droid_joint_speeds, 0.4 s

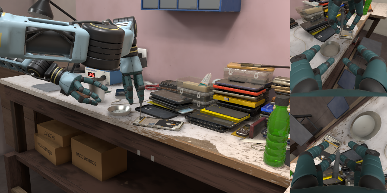R joints 79 28 -77 73 -110 97 166, 576 -180 788, 6 -14 -99, 55 83 -8, 44, tips 19 -30 131, 19 30 131, -19 9 129, -19 -14 131. L joints 61 37 -86 108 -154 25 -48, 514 -62 777, 52 -74 -42, -82 -57 0, 87, tips 19 52 131, 19 -51 131, -19 -18 131, -19 18 131. Torso joints 540. Camera -100 -897 1070, 68 68 -27, 71 -71 1

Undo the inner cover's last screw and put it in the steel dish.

[0.00, 0.00, 0.00, 0.00, 0.00, 0.00, 0.00, 0.61, 0.000, 0.000, 0.000, 0.000, 0.000, 0.000, 0.000, 0.000, 0.000, 0.000, 0.000, 0.000, 0.00, 0.00, 0.00, 0.00, 0.00, 0.00, 0.00, 0.23, 0.000, 0.000, 0.000, 0.000, 0.000, 0.000, 0.000, 0.000, 0.000, 0.000, 0.000, 0.000, 0.000]
